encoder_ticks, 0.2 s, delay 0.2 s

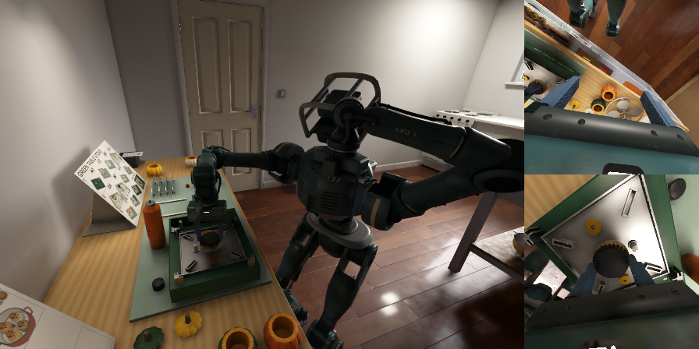R joints 98 30 -84 89 -83 101 7, 491 -126 125, -1 0 -100, 79 -61 -1, 57. L joints 155 41 -111 106 142 -102 62, 309 171 327, 0 0 -100, 0 100 0, 110. Torso joints 313. Base. Camera 777 419 618, -62 -67 -42, -74 67 2
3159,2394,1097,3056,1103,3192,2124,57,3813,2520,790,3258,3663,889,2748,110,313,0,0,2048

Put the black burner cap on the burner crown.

3159,2395,1098,3056,1102,3192,2124,72,3814,2519,790,3258,3663,889,2748,110,313,0,0,2048
